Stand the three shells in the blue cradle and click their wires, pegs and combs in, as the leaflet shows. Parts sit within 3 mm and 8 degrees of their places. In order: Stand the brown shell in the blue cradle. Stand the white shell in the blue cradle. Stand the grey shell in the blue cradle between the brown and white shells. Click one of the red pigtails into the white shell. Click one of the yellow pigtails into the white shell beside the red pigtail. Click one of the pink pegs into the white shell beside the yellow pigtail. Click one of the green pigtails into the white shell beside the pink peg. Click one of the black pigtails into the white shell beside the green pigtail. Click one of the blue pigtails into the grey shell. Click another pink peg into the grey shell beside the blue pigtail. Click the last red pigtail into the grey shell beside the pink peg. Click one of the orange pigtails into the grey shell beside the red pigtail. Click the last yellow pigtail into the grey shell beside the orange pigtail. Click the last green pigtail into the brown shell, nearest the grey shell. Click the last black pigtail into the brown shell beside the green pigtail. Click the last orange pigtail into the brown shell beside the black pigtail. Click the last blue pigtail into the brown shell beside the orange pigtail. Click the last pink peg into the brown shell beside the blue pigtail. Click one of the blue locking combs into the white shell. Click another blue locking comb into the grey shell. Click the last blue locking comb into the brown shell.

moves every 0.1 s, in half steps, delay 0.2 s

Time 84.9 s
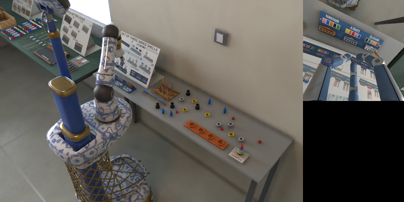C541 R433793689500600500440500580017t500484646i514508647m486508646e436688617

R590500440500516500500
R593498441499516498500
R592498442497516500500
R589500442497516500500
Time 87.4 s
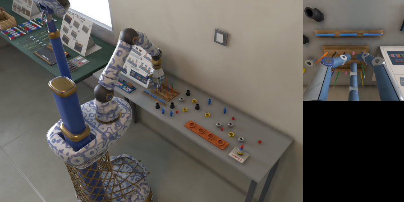C541 R496809648500600499474500597017t500484646i514508647m486508646e461689603

R500512500
hold
R499500498
Rt500502500i497498499m502499500
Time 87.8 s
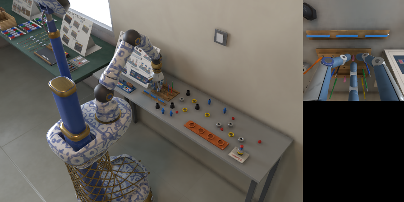C541 R496816648500600500474500597017t500484646i514508647m486508646e464692605

Rt500504500i495497499m503498500
Ri495497500
Rt500504500m504498500
Rt500504500i496498500m504498500
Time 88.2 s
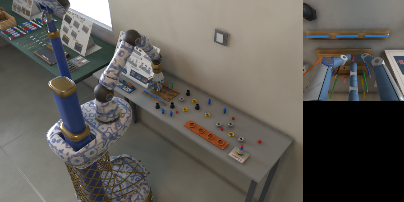C541 R496816648500600500474500597012t500486646i511507646m488507646e464692605

Rt500504500i495497500m504498500
Rt500504500m504497500
Rt500502499i497498498m503498498
Rt500505497i493496495m508495495
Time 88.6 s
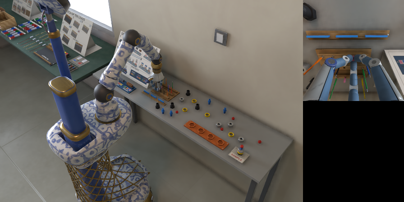C541 R496815648500600500474500597004t500490647i508505647m491506647e463692605

Rt500509494i488493491m512493491
hold
Rm511494493
hold
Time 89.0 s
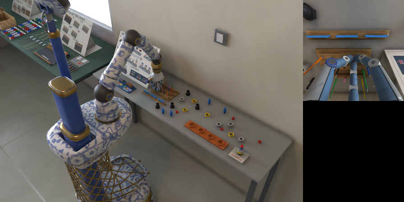C541 R496816648500600500474500597002t500491646i507504646m492505646e464692605

Rt500508496
Rt500507497i492495495m509494495
R500496500t500505497i493496496m507495496
R500484500
R500466500
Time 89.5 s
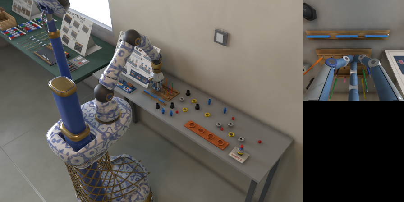C541 R496815648500600500474500597002t500490646i507504646m492505646e463692605

R500444500
R498426501
R488418507500498500500
R472418516500496500500t500508497i491495495m509495495
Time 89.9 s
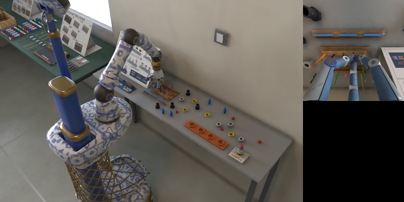C541 R496806648500600500474500597002t500490646i507504646m492505646e459686601

R446446534498490501500t500508496i490495494m510494494
R424474549498484501500t500509496i490494494m511493494
R413492557500482500500m511493493
R410498557501484502500
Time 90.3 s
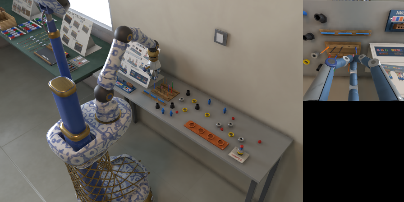C541 R487792654500600500469500595002t500491646i507504646m492505646e451681599

R410500557501484502500
R410500557500484500500
R410500557500484500500
R410500557501482502500
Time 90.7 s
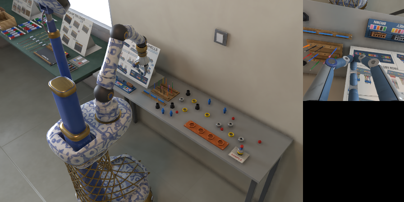C541 R468792666500600500457500590002t500491646i507504646m492505646e445682604

R410500557501482502500
R410498557500484500500
R408500558500484500500
R410500560501484502500
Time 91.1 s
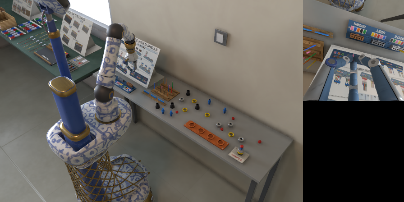C541 R448792678500600500446500584002t500491646i507504646m492505646e440685612

R410500557501484502500
R410500557501482502500
R411502555501482502500
R418508551502484499500
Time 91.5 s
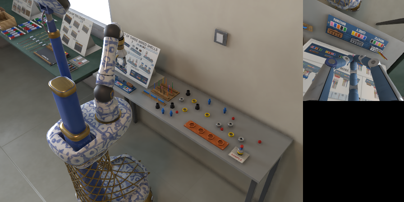C541 R431792689500600499437501578002t500491646i507504646m492505646e435689619

R444530535502490499500
R473552518
R492556506
R494546505
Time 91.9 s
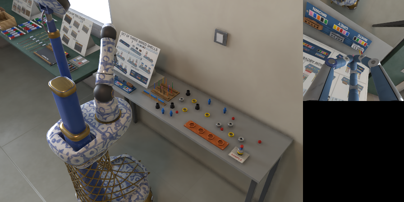C541 R414796700501600499429501570002t500491646i507504646m492505646e428699629

R494536505
R495530504
R500518503
hold
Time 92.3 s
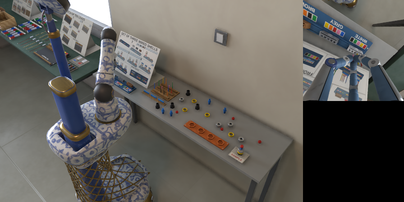C541 R412805701500600500429501570002t500491646i507504646m492505646e428702632

hold
R500498500
hold
hold
hold
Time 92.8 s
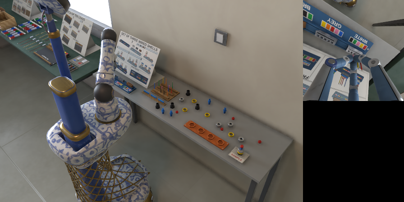C541 R412807701500600500429500571002t500491646i507504646m492505646e427703633

R499502498
R497504500
R498506501
R500508503t500509495m510493494
R500508503
R501508502
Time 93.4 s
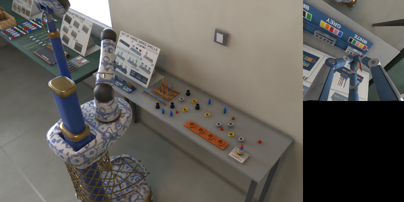C541 R412808702500600500429500571002t500491646i507504646m492505646e427704633

hold
hold
hold
R500508500
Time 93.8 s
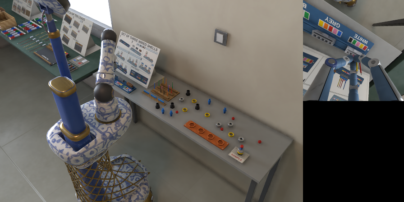C541 R412810702500600500429500571002t500491646i507504646m492505646e427705634

R499516498
R499518498
R500520500
R500518500
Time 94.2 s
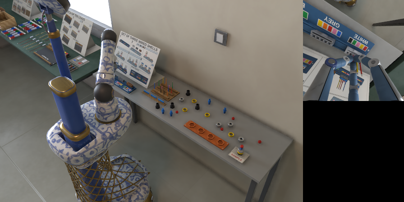C541 R412811702500600500429500571002t500491646i507504646m492505646e427705634

R499520498
hold
hold
hold
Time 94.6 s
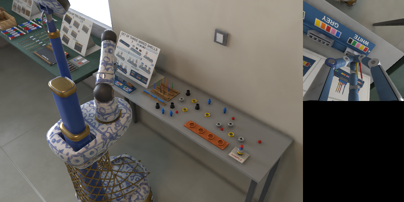C541 R412814702500600500429500570001t500491645i507504646m492504646e427707635

R500508500t500506497i493496496m508494495
R500506500t500502499i497499499m503498499
R500504500t500499500i501500500m499500500
R500502500t500499500i501501500m499501500
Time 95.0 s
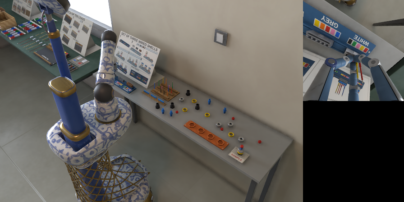C541 R412814702500600500429500570002t500491645i507504646m492504646e427707635

R500498500t500498500i501501500m498501500
R500496500t500498500i502501500m498501500
R499496498t500496500i503502500m497502500
Rt500497500i503502500
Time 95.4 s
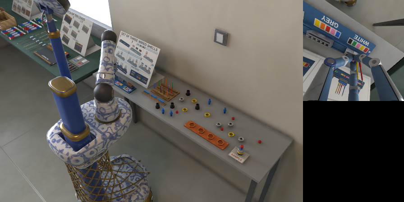C541 R412814702500600500429500571006t500488646i509505646m490506646e427707635

R500498500i504502500m497502500
Rt500498500i503502500
R500496500t500499501
R500482500t500499501
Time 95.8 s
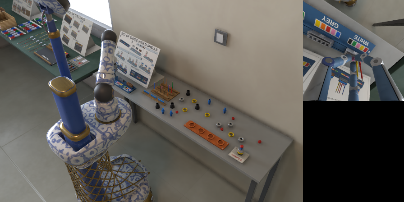C541 R412813702500600500429500571013t500485646i512507646m487507646e427706635

R500462500i501501501
R502438499
R505424496t500501500i499500501m501499501
R523428487t500503499i496498498m503499499
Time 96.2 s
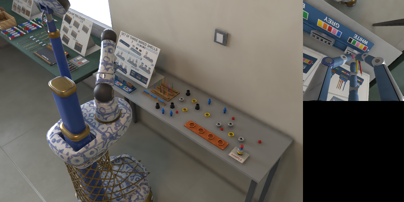C541 R411807702500600500429500571016t500484647i514508646m486508646e427703632

R543442474t500501500i498499500m501500501
R568466458m501500500
R588488447
R596498444
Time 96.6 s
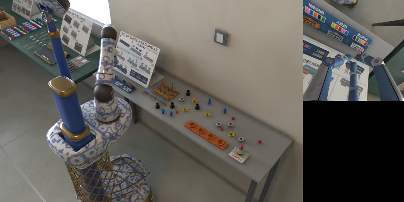C541 R418793698500600501429500570013t500486646i512507646m487507646e432694624

R595500442e534472459
R595500442e530476460
R593500444
R596500444498500501500
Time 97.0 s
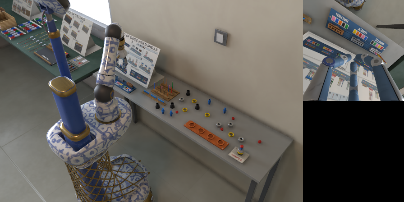C541 R439793686500600501429500571013t500485647i512507647m487508647e439687615

R596500444
R595500442
R595498442
R595498442
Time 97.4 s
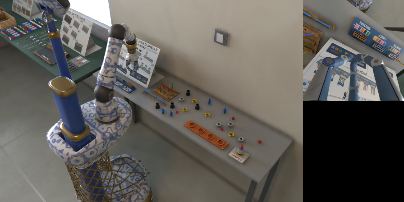C541 R459793674499600500429499570013t500485647i512507647m487508647e447684606

R595500442
R596500444
R593500454
R589506487
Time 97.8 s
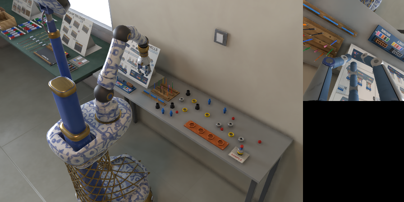C541 R477793663499600501429499571013t500485647i512507647m487508647e452683601

R577512521
R546522527
R519528515
R502520506
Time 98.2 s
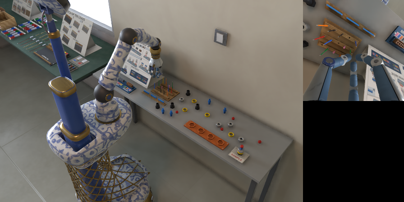C541 R498795660499600500429499570013t500485647i512507647m487508647e463689602

R500508503
hold
hold
hold
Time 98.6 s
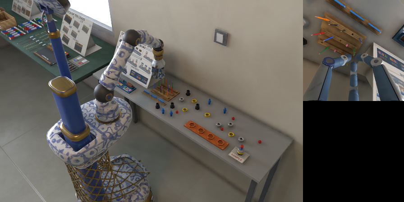C541 R499798661500600500429500570013t500485647i512507647m487508647e464691603

R502486499
R508474497
R530474490500506500500
R552480483500512500500
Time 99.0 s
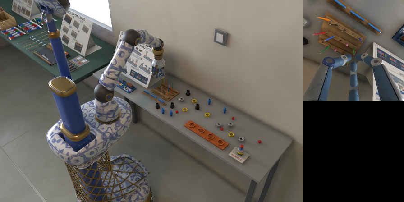C541 R499796661500600500429500570013t500485647i512507647m487508647e463690602

R573488477500516500500
R580498473500518500500
R575512475500516500500
R560520479500514500500
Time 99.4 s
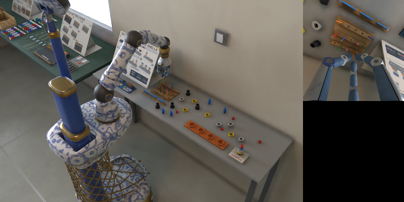C541 R513793657500600500437500578013t500485647i512507647m487508647e468692601

R536524488
R514524495
R503516498
hold
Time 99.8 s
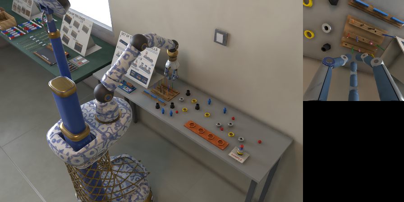C541 R522798654499600500442500582013t500485647i512507647m487508647e473697601

hold
hold
hold
R500512500
R502530499
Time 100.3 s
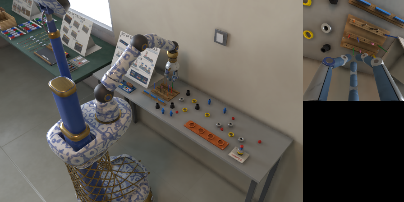C541 R522799654500600500442500581013t500485647i512507647m487508647e474697601

R502546499
R500554500
R498548501
R498534501
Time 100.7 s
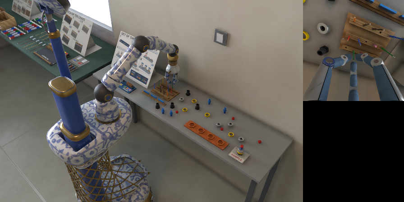C541 R522807654500600500442500581013t500485647i512507647m487508647e476701603

R500516500
hold
hold
Rt500503500i497498500m502498500
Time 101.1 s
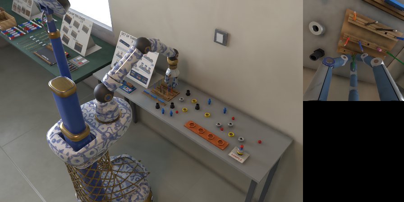C541 R522812654500600500442500581013t500485647i512507647m487508647e477703604

Rt500505500i495497500m504497500
Rt500505500m504497500
Rt500505500i495497500m505497500
Rt500505500i495497500m505498500
R500500500t500505500m505497500
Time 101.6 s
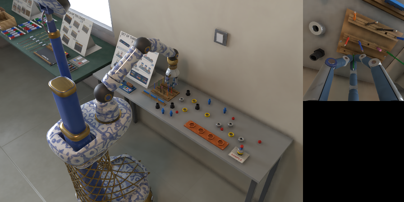C541 R522812654500600500442500581003t500491647i508505647m491505647e477703604

Rt500502498i496497497m504498497
Rt500505496i492495494m508496494
Rt500508494i488493491m511494491
Rm511494493
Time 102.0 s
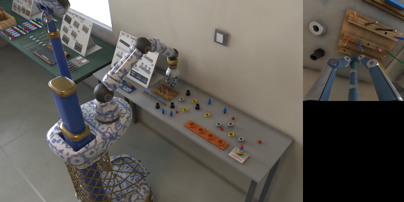C541 R522812654500600500442500582000t500492647i506503647m493504647e477703604

Rt500508496i489494493m510494494
hold
hold
R500482500
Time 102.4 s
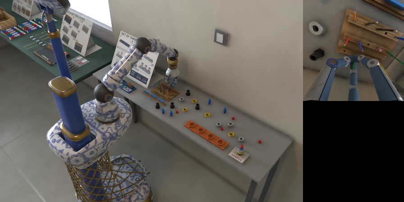C541 R522812654500600500442500581000t500492646i505503646m493504646e477703604

R500462500
R499440498
R497422500
R482414503
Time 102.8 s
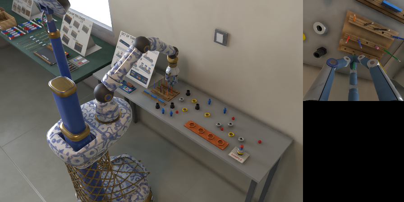C541 R522805654500600500442500582000t500492646i505503646m493503646e475700602

R462420509
R431448515500498500500
R406476522500496500500
R394492526498494501500
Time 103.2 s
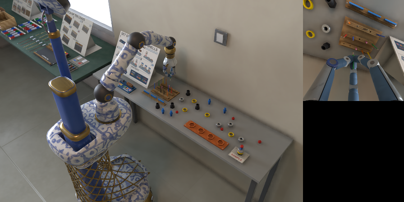C541 R516790655500600501442500581000t500492646i505503646m493503646e470693599

R391498526
R393500524498496501500
R393500525
R392500527500496500500
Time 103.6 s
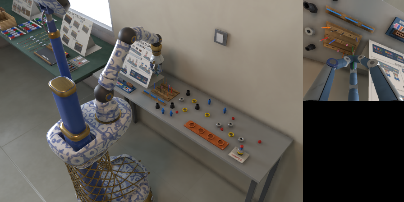C541 R491788661500600500439500579000t500492646i505503646m493503646e456684600

R394500529500494500500
R394500533500494503500
R396498539500496503500
R400498544500496500500
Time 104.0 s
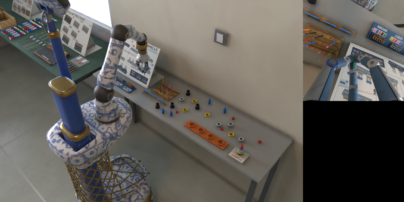C541 R467788667501600500436500577000t500492646i505503646m493503646e447681602

R401500548500496500500
R403500554501494502500
R407500559501494502500
R411500561501494502500
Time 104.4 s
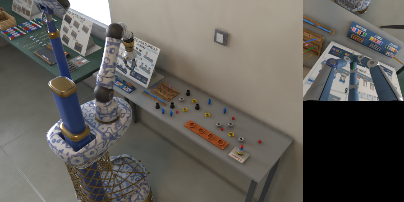C541 R446788678501600500434500575000t500492646i505503646m493503646e440683608

R409500562
R410500564500496500500
R412504563500494500500
R425520553
